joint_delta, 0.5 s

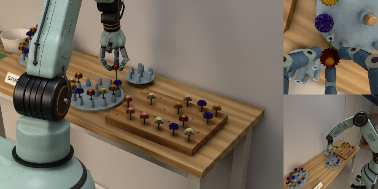R joints -19 22 103 -5 43 -67, 466 162 966, 9 1 -100, 0 100 1, 27, tips 0 -23 147, 18 10 147, -18 10 147. Torso joints 268. Base. Camera -748 -852 1713, 70 52 -48, 59 -81 -1

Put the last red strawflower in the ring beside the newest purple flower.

R501525516492456508485t500504499i495497498m505496497 B500500500
